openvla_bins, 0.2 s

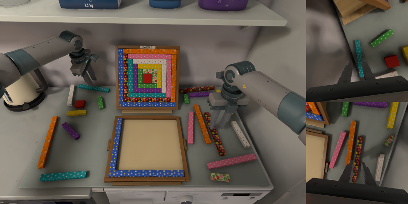R 264 96 737, -2 72 70, 100 -4 8, 33. L -316 -107 927, 3 51 86, -18 85 -50, 33. Base. Camera 1492, 2 -72 -70

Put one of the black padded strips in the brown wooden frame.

129 135 136 127 127 127 65 128 128 128 128 128 128 65 128 128 128
